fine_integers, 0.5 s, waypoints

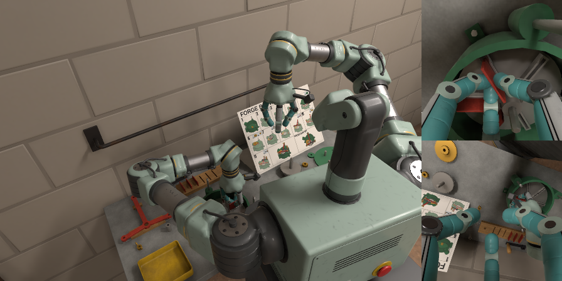R 376 -67 390, 0 0 -100, 0 100 0, 31, tips 0 -24 147, 20 12 147, -20 12 147. L 404 86 67, -2 -4 -100, -97 -22 3, 0, tips 0 10 146, 6 -4 146, -5 -4 146. Base. Camera -255 320 876, 78 -20 -59, -32 -94 -10
37587,-6652,38979,2,-31393,16,3136,0,-2414,14660,2034,1167,14666,-2034,1166,14666,40434,8585,6675,24246,-19299,152,28,0,1045,14639,617,-417,14617,-496,-423,14624,0,0,0

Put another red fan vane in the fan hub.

37573,-6643,38985,3,-31394,21,3213,0,-2399,14627,2091,1203,14681,-2092,1203,14681,40348,8578,6019,24088,-19350,283,343,0,-355,13900,-921,553,13499,1190,688,13428,4,0,-2
